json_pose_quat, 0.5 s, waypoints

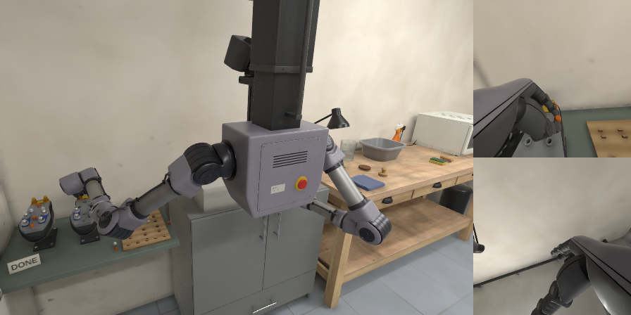R 237 -423 385, 2 -73 68, 82 40 41, 96, tips 15 -12 123, 26 105 124, 5 106 125, -16 106 122, -40 102 103. L 621 544 203, 33 -37 -87, -92 -33 -21, 2, tips 15 -33 124, 21 -57 126, 5 -44 67, -12 -41 59, -27 -39 54. Base. Camera -663 490 813, 83 -45 -34, -47 -88 3
{"right": {"position": [0.237, -0.423, 0.385], "rotation": [0.816, 0.349, 0.191, -0.420], "gripper": 0.096, "thumb": [0.015, -0.012, 0.123], "index": [0.026, 0.105, 0.124], "middle": [0.005, 0.106, 0.125], "ring": [-0.016, 0.106, 0.122], "little": [-0.040, 0.102, 0.103]}, "left": {"position": [0.621, 0.544, 0.203], "rotation": [0.052, 0.775, -0.577, 0.251], "gripper": 0.002, "thumb": [0.015, -0.033, 0.124], "index": [0.021, -0.057, 0.126], "middle": [0.005, -0.044, 0.067], "ring": [-0.012, -0.041, 0.059], "little": [-0.027, -0.039, 0.054]}, "base": [0.000, 0.000, 0.000]}

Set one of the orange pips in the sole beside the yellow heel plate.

{"left": {"position": [0.637, 0.583, 0.199], "rotation": [0.183, 0.863, -0.398, 0.252], "gripper": 0.000, "thumb": [0.016, -0.039, 0.123], "index": [0.020, -0.049, 0.124], "ring": [-0.011, -0.041, 0.059]}}
